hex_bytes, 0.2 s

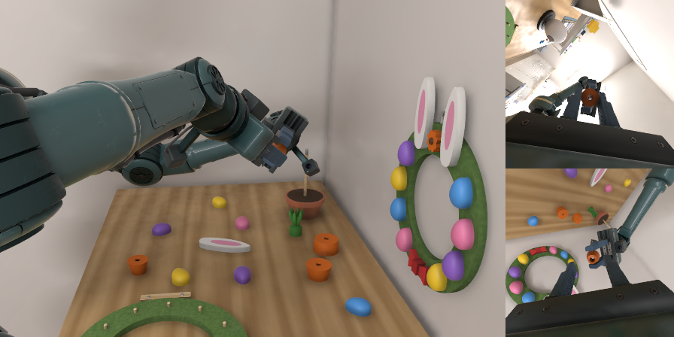R 18 210 690, 42 54 73, -65 -39 65, 51. L 39 229 734, -10 -9 -99, 55 -83 2, 29. Base. Camera 1317, 0 33 94, 100 0 0

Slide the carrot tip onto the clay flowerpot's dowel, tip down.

8028027CD8008008008838557BB6639FA9B78A4C83800800800
